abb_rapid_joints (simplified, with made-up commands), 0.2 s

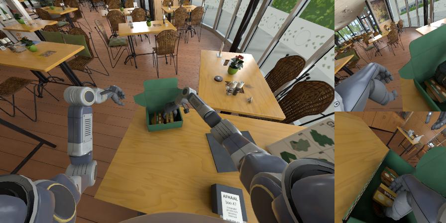R joints 8 55 -47 34 75 -73 -84, 580 -44 35, 0 0 -100, -3 100 0, 45, tips 15 15 124, 21 75 125, 4 75 125, -12 75 121, -28 90 109. L joints 39 36 -33 105 30 -85 17, 553 222 248, 16 -27 -95, -99 -7 -15, 28, tips 15 -25 124, 21 -68 125, 4 -69 125, -13 -69 121, -28 -71 109. Torso joints 622. Base. Head -3 52. Camera 110 -3 696, 62 -3 -79, -5 -100 0
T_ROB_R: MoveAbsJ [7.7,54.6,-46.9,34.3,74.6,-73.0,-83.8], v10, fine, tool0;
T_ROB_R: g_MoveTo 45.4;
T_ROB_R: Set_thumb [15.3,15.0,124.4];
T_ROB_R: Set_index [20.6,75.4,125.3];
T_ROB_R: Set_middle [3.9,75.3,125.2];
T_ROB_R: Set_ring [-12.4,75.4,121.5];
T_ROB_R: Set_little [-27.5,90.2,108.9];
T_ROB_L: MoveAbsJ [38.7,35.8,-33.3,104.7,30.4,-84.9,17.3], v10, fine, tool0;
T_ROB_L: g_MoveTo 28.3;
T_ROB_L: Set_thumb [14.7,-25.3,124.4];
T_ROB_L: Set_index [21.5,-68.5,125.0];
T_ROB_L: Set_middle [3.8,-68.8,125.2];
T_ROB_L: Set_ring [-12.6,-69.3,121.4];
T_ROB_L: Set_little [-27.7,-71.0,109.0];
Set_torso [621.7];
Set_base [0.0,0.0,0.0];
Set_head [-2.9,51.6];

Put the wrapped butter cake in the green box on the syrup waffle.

T_ROB_R: MoveAbsJ [7.5,54.5,-46.8,33.9,74.6,-72.7,-84.1], v20, fine, tool0;
T_ROB_R: g_MoveTo 44.6;
T_ROB_R: Set_thumb [15.3,13.9,124.4];
T_ROB_R: Set_index [20.6,76.4,125.3];
T_ROB_R: Set_middle [3.9,76.3,125.2];
T_ROB_R: Set_ring [-12.4,76.4,121.5];
T_ROB_R: Set_little [-27.5,91.2,108.9];
T_ROB_L: g_MoveTo 28.5;
T_ROB_L: Set_thumb [14.5,-25.9,124.4];
T_ROB_L: Set_index [21.5,-68.4,124.9];
T_ROB_L: Set_middle [3.9,-68.9,125.1];
T_ROB_L: Set_little [-27.7,-71.2,109.0];
Set_base [0.0,-0.1,0.0];
Set_head [-2.8,51.5];
